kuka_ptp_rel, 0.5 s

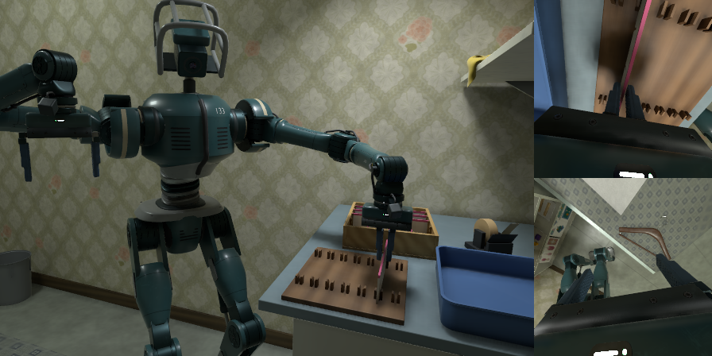R joints 159 86 -134 125 -72 107 -140, 307 -370 1049, 0 0 -100, 0 -100 0, 110. L joints 77 35 -81 62 -100 86 -27, 587 281 846, 0 1 -100, -80 -60 -1, 11. Torso joints 356. Base. Camera 1161 -403 1180, -84 51 -18, 52 86 2

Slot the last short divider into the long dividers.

R: PTP_REL {A1 0.02, A2 0.06, A3 0.01, A4 0.03, A5 -0.02, A6 0.04, A7 0.00}
L: PTP_REL {A1 0.63, A2 0.21, A3 0.15, A4 0.44, A5 0.21, A6 0.74, A7 0.18}
L: GRIP(0.0)
